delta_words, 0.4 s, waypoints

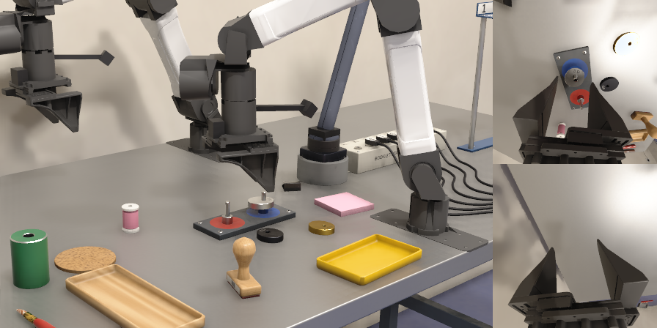R -335 384 1505, 2 100 2, 64 1 -77, 75. L 39 434 1323, 3 100 -1, 32 -2 -95, 57. Camera 501, 1 29 96, 100 -2 0

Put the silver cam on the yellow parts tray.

L left 7 down 26 near 3 tipaway 1 cw 3 tipleft 2
